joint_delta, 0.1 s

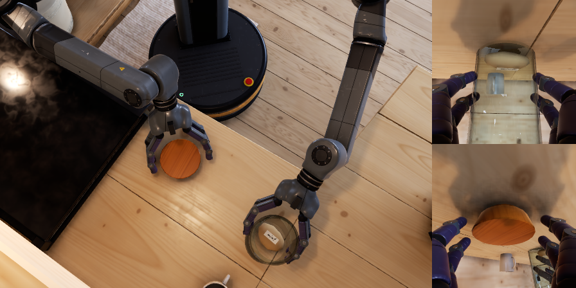R joints 72 63 -75 112 -124 69 140, 664 -193 41, 57 2 -82, -4 100 0, 138, tips 22 -79 176, 22 78 176, -22 78 176, -22 -78 176. L joints 89 24 -118 54 -11 18 20, 934 -5 68, 61 -61 -50, 71 70 0, 103, tips 22 63 176, 22 -59 176, -22 -58 176, -22 64 176. Torso joints 600. Camera 945 -141 1101, -27 5 -96, 20 98 -1

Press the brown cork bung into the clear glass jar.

R494494498491493492500501t500500500i500500500m500500500r500500500 L499501502500500500498485t500462496i500552490m500552489r500446492
